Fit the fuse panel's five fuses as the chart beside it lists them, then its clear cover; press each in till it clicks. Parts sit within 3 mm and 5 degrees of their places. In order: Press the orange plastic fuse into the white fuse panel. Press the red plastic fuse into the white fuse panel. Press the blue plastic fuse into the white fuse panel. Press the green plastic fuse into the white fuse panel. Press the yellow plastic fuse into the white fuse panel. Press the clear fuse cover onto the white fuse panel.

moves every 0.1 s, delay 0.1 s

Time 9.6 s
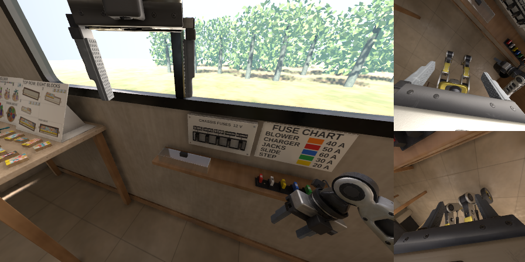C531 R568611302467594505588533465061e607583233 L480511304500600500599500512110e423469261

R546481514501500494465e524466506
R548481514501500493500e520470506
R549481515501500491500
R549481516501500491500
R550482517501500490500
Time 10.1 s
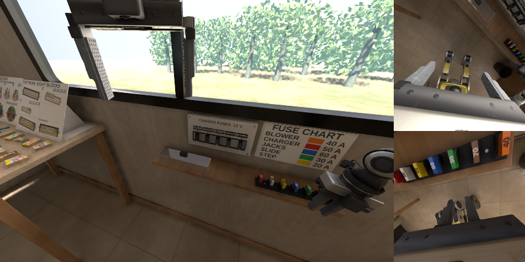C531 R594600309479598507591522466026e619567237 L480511304500600500599500512110e423469261

R549483517501500488500
R542487517501501487500
R534492515501501487500
R522498512501500491500
R513501509501500495500
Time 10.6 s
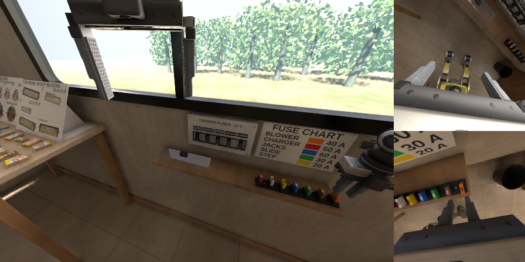C531 R617593318500600508594503465026e623556243 L480511304500600500599500512110e423469261

hold
R501500501500500499500
hold
hold
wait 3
R499501500
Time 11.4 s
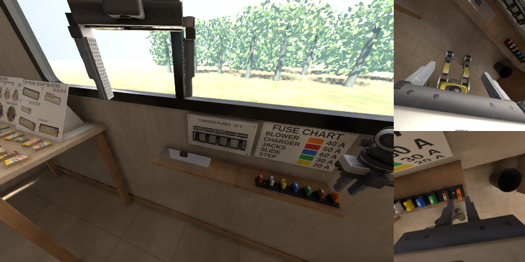C531 R619593320503600509594500465026e624554245 L480511304500600500599500512110e423469261

hold
hold
hold
R500501502498500501500
R501502503496499502500
R502504503495499502500
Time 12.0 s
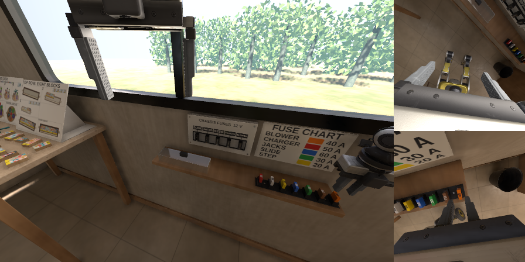C531 R618594320503600507594500465026e624553245 L480511304500600500599500512110e423469261

R501507502495500501500
R500511501497500501500e502487505
R500514501498500501500e501493503
R500515500e500498502
R500514500
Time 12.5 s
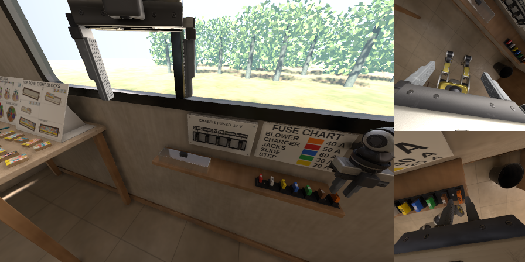C531 R619599321500600500594500466026e625546249 L480511304500600500599500512110e423469261

R500513500
R500512500
R500507500
hold
hold
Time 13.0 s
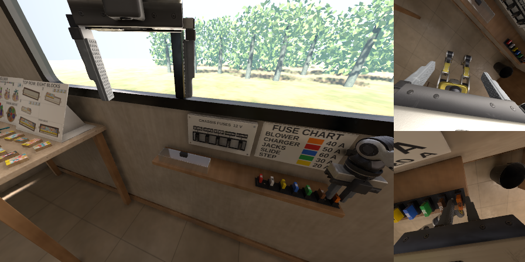C531 R619605321500600500594500466026e625547249 L480511304500600500599500512110e423469261

R500500501500499500474
hold
hold
hold
R499498500
R499492500
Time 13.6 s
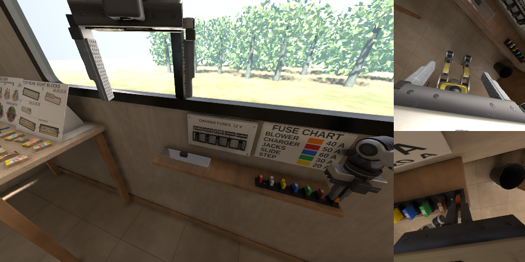C531 R619605321500600500594500466008e625547249 L480511304500600500599500512110e423469261

R499485500501500500500
R497482500504500499500
R495484500508500497500
R490484502512500496500
R484483504515501495500
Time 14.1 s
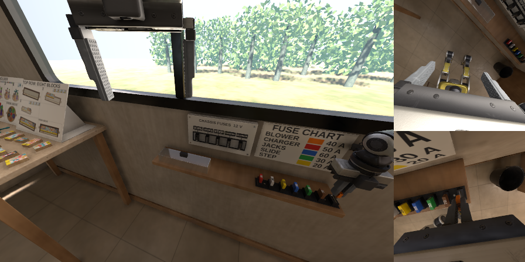C531 R618598321502600506594500467008e625550246 L480511304500600500599500512110e423469261

R478483505517501494500
R473485507517500494500
R468487509517500494500
R464490509516500494500
R461490511517500494500
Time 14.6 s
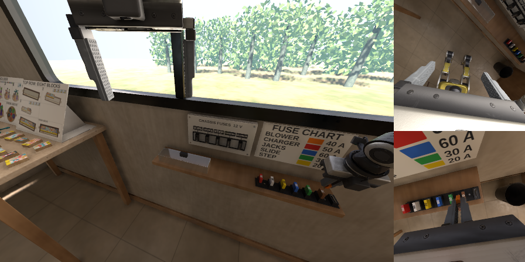C531 R605590324514592536594500466008e622560240 L480511304500600500599500512110e423469261

R459491512517500495500e504490511
R463493511514499496500e506479518
R469496509511499497500
R472497508510500497500e499496522
R469496510512500496500e485530524
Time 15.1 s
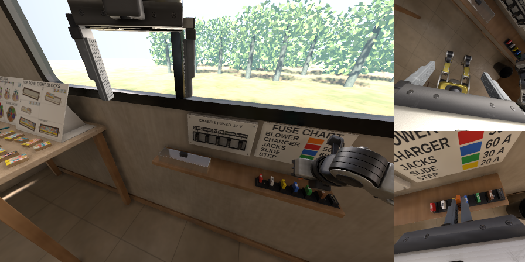C531 R585586330522577560594500466008e624553247 L480511304500600500599500512110e423469261

R462496513514500495500e473552528
R458496514515500495500
R456495515516499494500
R458496516517500494500
R461496517517500494500
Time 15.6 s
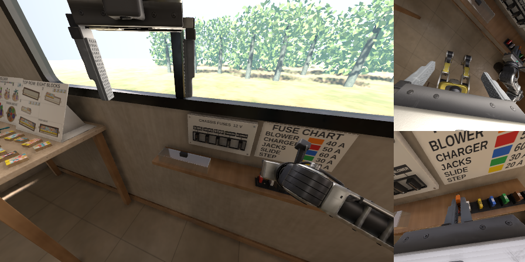C531 R564583337528556577594500466008e609575263 L480511304500600500599500512110e423469261

R464496517517500494500
R468496517517500494500
R473496517518500494500
R479497517518499494500
R484497516516499495500
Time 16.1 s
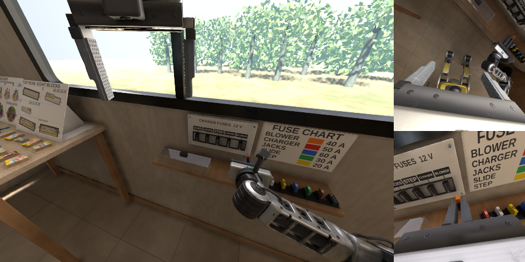C531 R545581347534525591594500465008e591587271 L480511304500600500599500512110e423469261

R490497514513500495500e493500507
R496497511510500496500
R500498509507499498500
R501499506
R501499503501500500500
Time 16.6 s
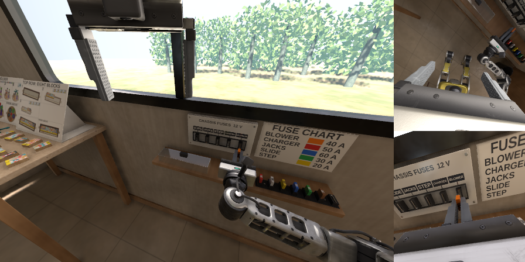C531 R541580354534501594594500466008e587588274 L480511304500600500599500512110e423469261

R500500501
hold
hold
hold
R502501503
R504502506500500499500
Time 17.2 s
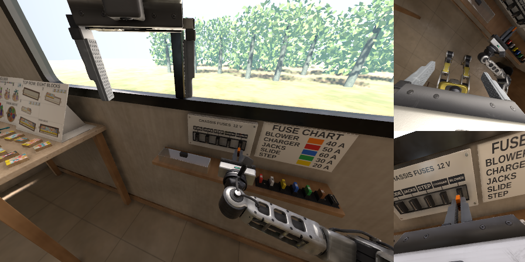C531 R541580355534500594594500466008e587588274 L480511304500600500599500512110e423469261

R504502507
R503501507
R504500509
R504500511
R504500511
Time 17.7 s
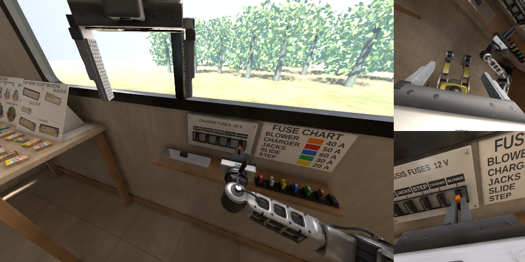C531 R543581359534500594594499466008e588587275 L480511304500600500599500512110e423469261

R503500511
R504500512
R504500512
R503500511
hold
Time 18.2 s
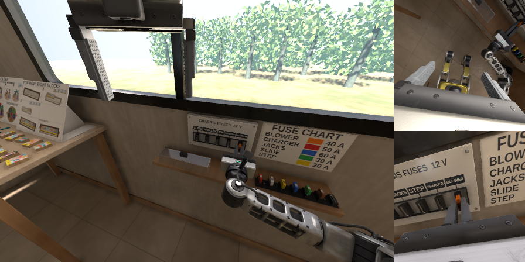C530 R544581362534500594594499466008e588587276 L480511304500600500599500512110e423469261

hold
R501500504500500500500
R500500501500500500518
R500500500
hold
hold
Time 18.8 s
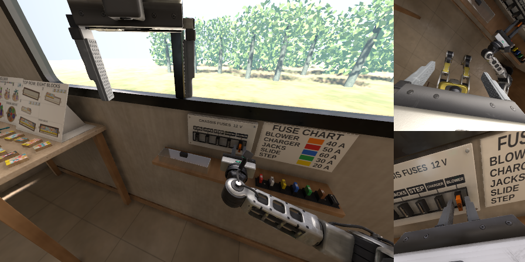C531 R544581362535500594594499465026e588587276 L480511304500600500599500512110e423469261

R499500498
R497500491496500501500
R494501484492500502500
R495502484490500504500e500501500
R497503486488500505500
R500504487485500505500
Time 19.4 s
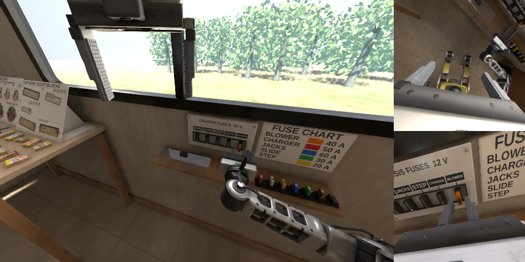C531 R542581357534511593594499466026e588587275 L480511304500600500599500512110e423469261

R502506486483500506500
R505506487482500506500
R508506488482500506500
R511506490482500506500
R512507491482500506500e506495502
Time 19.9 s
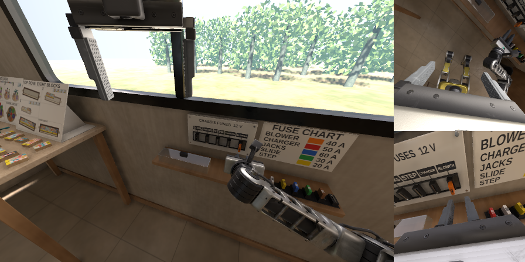C531 R544584349531543585594499466026e588587275 L480511304500600500599500512110e423469261

R513507492482500506500e506494503
R515507492482501506500e506495502
R516507493483501507500
R516508495483500507500
R515509495482500506500
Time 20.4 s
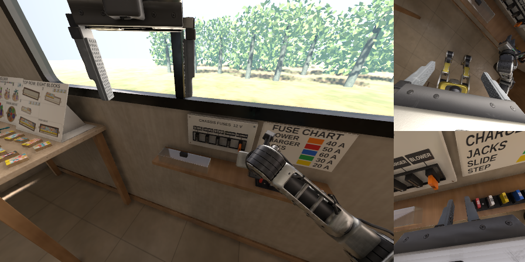C531 R552587345524572566594500466026e591585276 L480511304500600500599500512110e423469261

R515509496482500506500
R514509497482500506500e508489506
R513510497482500506500e515482508
R510510497482500506500e515480508
R508510497483500506500e512481508
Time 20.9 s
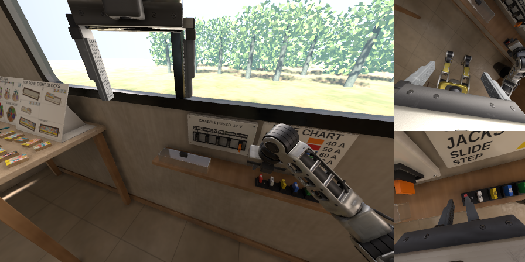C531 R560593342514592537594500466026e595580278 L480511304500600500599500512110e423469261

R506509498485500506500e509483508
R504508499487500505500e506487507
R502506500491500503500e503490506
R500505500494500502500e501494504
R500503499497500501500e501497502
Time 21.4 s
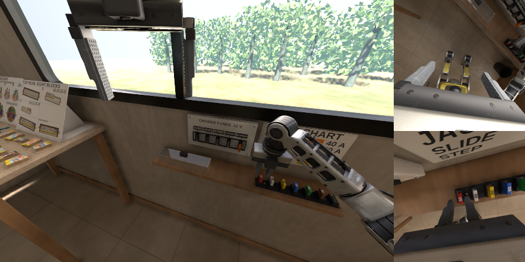C531 R563597341504599512594500466026e599571282 L480511304500600500599500512110e423469261

R500500500
hold
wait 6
R501500500
hold
hold
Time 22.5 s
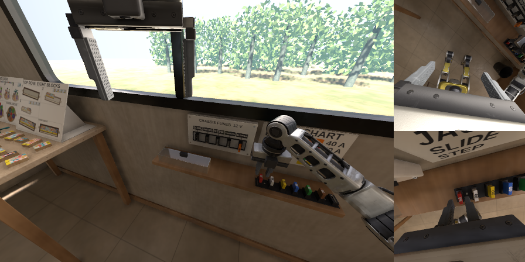C531 R563598341504599509594500466026e600571282 L480511304500600500599500512110e423469261

hold
R501509500496500501500e502497500
R501517500493500502500e503495501
R501517499494500502500e503496501
R501512499496500502500e502497500
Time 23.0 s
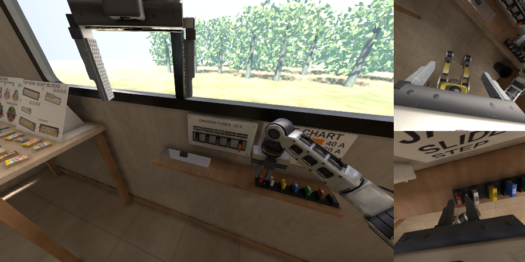C531 R563603341502600503594499466026e600569283 L480511304500600500599500512110e423469261

R500506500e501498500
R500502500499500501500
hold
R500500500500500500474
R500500500
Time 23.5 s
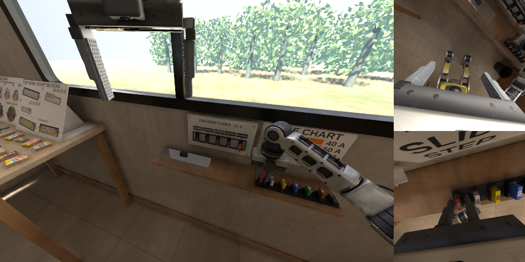C531 R563605341500600500594500466026e601569283 L480511304500600500599500512110e423469261

hold
hold
R500499500
R500492500e503493503
R500485500501500499500e506486504
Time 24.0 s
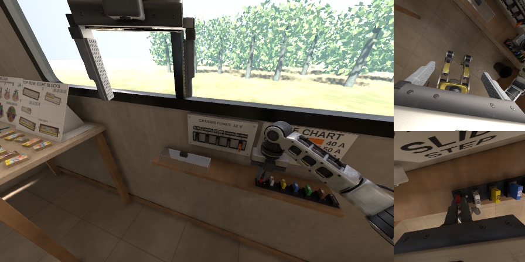C531 R563605341500600500594500466008e601569283 L480511304500600500599500512110e423469261

R499484500504500498500e509484502
R498487500508500497500e511486498
R495488500512500497500e510491495
R492487501515500495500
R490488501516500494500
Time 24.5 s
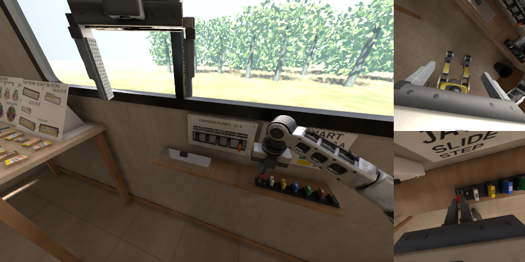C531 R562596341505599515594500466008e606562283 L480511304500600500599500512110e423469261

R488489502517500494500
R486489503517500494500
R483490504517500494500
R482491504517500494500
R481491504517500495500
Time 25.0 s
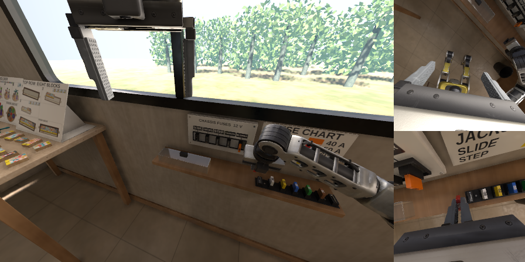C531 R554591343517588545594499466008e605563283 L480511304500600500599500512110e423469261

R481492505517500495500
R480493506516500494500
R480493506516500494500
R481493507517500494500
R481494508517500494500
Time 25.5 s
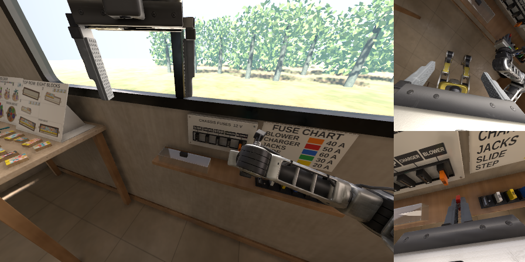C531 R543586346526567570594500466008e597568288 L480511304500600500599500512110e423469261

R482494509517500494500
R483494509517500494500
R485494509517500494500
R487495510517500494500
R488495512517500494500
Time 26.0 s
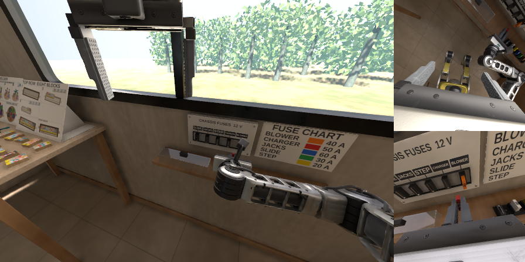C531 R534583351532538587594499465008e587572292 L480511304500600500599500512110e423469261

R491495513517499494500
R494495513516499494500
R496496512514500495500
R498497511512500496500
R501498509509500497500
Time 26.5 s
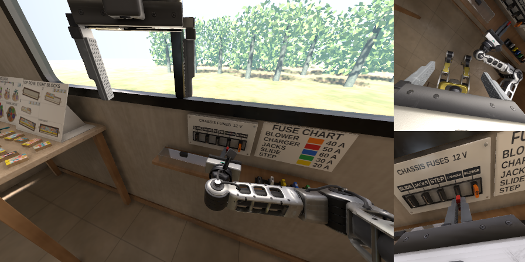C531 R530581358534507594594499465008e582574293 L480511304500600500599500512110e423469261

R502498507505500499500
R501499504502500499500
hold
hold
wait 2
R502500503
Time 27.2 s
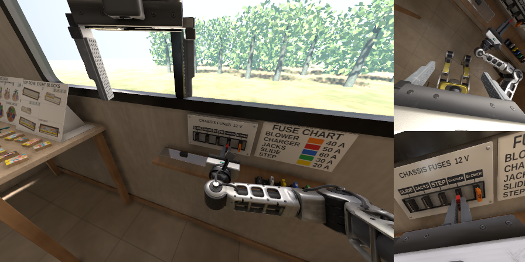C531 R531580361534500594594499466008e582574294 L480511304500600500599500512110e423469261

R503500506
R504500509
R504500510
R504500510
R505499512
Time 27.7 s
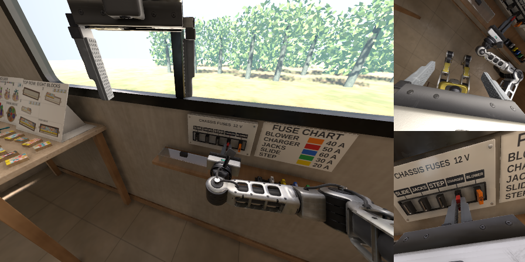C531 R532580364534500594594499466008e582573294 L480511304500600500599500512110e423469261

R505500513
R505500513500500500500
R504500511
hold
hold
R502500505
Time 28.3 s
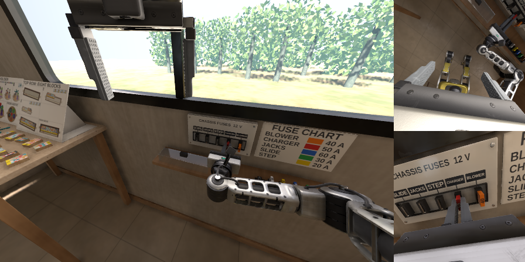C530 R533580366534500594594499466008e583573295 L480511304500600500599500512110e423469261

R501500501500500500518
R500500500
hold
hold
R499500498499500500500
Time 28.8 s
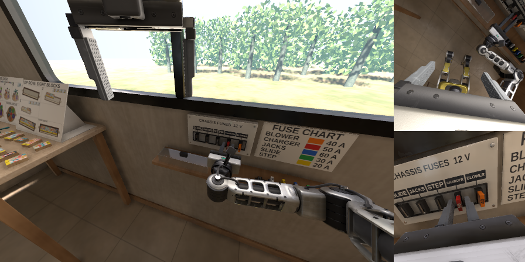C531 R533580366535500594594499465026e582573294 L480511304500600500599500512110e423469261

R497500492496500501500e500498501
R495501485493500503500e500498501
R497502483490500504500
R500503484487500504500
R507504484485500505500
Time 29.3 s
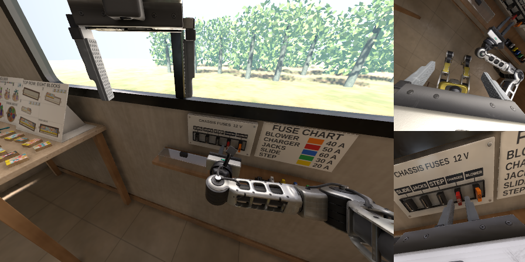C531 R531581360534511593594500466026e583573294 L480511304500600500599500512110e423469261

R514505483483500506500
R521506482482500506500
R527507482482500506500
R532507482483500506500e532487484
R536507482483501506500e536482481
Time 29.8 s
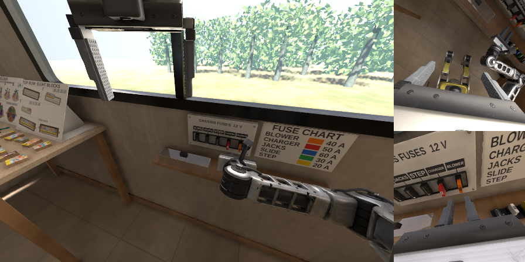C531 R540584351531543585594499466026e593571289 L480511304500600500599500512110e423469261

R540508483482501506500
R542508484482500507500
R543509484482500507500
R543509485482500506500
R542509486482500506500
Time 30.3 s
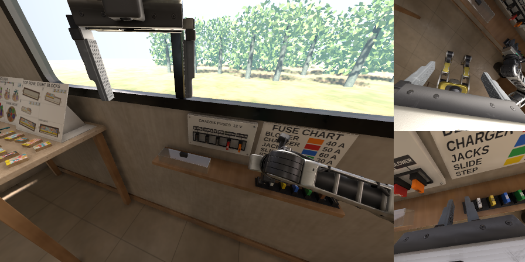C531 R562588341524572565594500466026e613558274 L480511304500600500599500512110e423469261

R540509486481500506500
R537510487481500506500
R534510489482500506500
R529511491482500507500
R524511493483500507500
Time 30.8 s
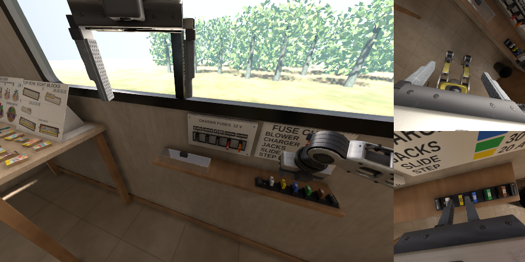C531 R583593334514592537594499466026e624542260 L480511304500600500599500512110e423469261

R516510495485500505500
R509508496487500504500
R504506498490500503500
R502504499493500502500
hold
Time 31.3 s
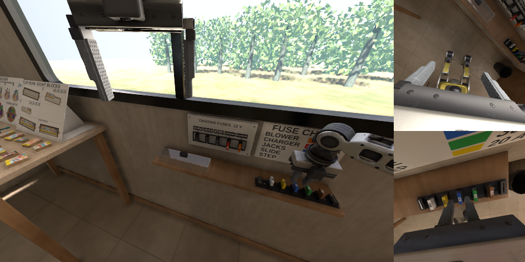C531 R591598331504599512594500466026e623543261 L480511304500600500599500512110e423469261

R500501500
hold
hold
hold
R500509500497501501500
R500517500493501502500
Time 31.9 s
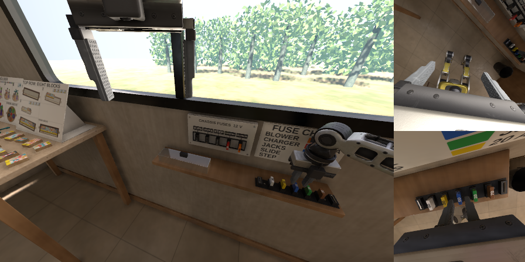C531 R591598331503600509594500466026e623544262 L480511304500600500599500512110e423469261

R500517500493500502500
R500512500496500502500
R500506499498500501500
R500502500
hold
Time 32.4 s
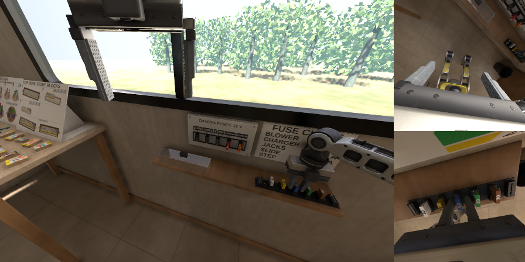C531 R592605331500600500594500466026e621548265 L480511304500600500599500512110e423469261

R500500500500500500474
hold
hold
R500500500
R500499500
R500492500
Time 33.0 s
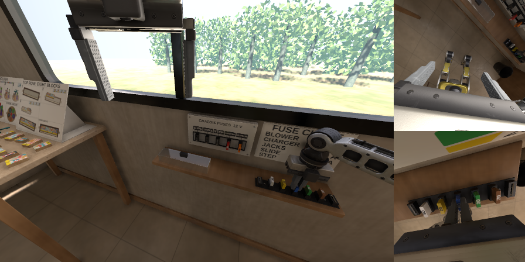C531 R592605331500600500594500466008e621548265 L480511304500600500599500512110e423469261

R500485500
R498482500504500499500
R495482501508500497500
R489483503512500495500
R482483505516500495500
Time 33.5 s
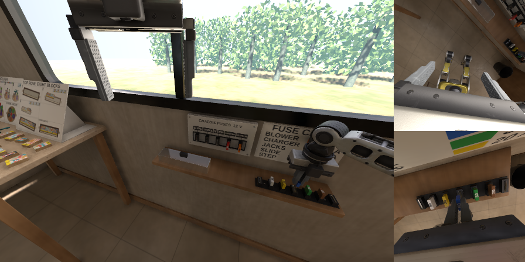C531 R590597331503600508594500466008e622545264 L480511304500600500599500512110e423469261

R476484506517500494500
R471485508517500494500
R466487510517500495500
R462489511517500495500e487517522
R458491513517500494500
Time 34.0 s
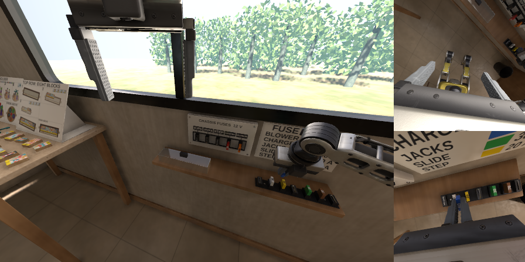C531 R574589336514591539594500466008e621547266 L480511304500600500599500512110e423469261

R455492514517499494500
R454493515517500494500
R453494515517500494500
R452494516517500494500
R452495517517500494500
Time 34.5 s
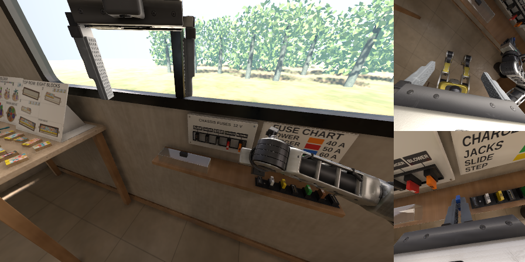C531 R549585344524572565594500466008e605561284 L480510304500600500599500512110e423469261

R453495518517500494500e455512527
R454496518517500494500e456508523
R457497518517499494500e458507518
R460497518517499494500e461505514
R464497519517499494500e464502512
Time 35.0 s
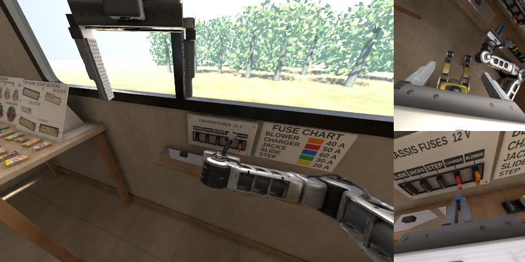C531 R524583354531544584594499466008e580569298 L480511304500600500599500512110e423469261

R468498518517500494500
R474498519517500495500
R480497519516499495500
R487498516514499495500
R493498513512500495500
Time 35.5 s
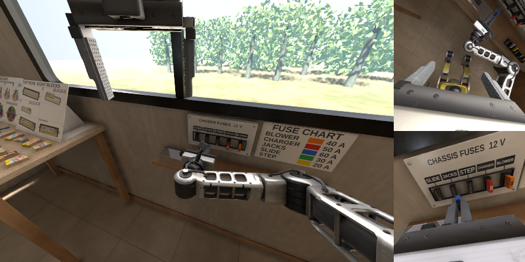C531 R509581364534512593594500466008e563570303 L480511304500600500599500512110e423469261

R498498511508500497500
R501499509505500498500
hold
hold
hold
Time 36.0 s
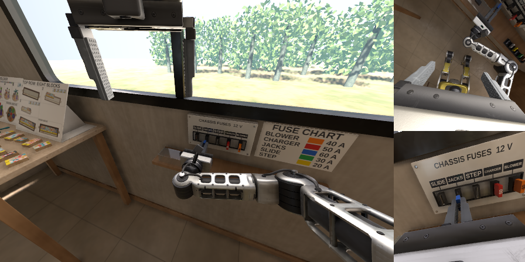C531 R508580369534500594594499466008e559570303 L480511304500600500599500512110e423469261

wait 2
R501500503
R502500507500500501500
R503499509
R504499510
R504500511e502495503
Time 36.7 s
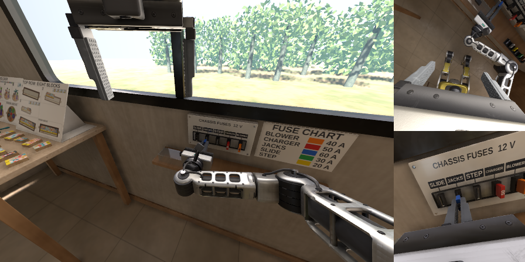C531 R509580371534500594594500466008e560569303 L480511304500600500599500512110e423469261

R504500512
R504500512
R505500513500499500500
hold
hold
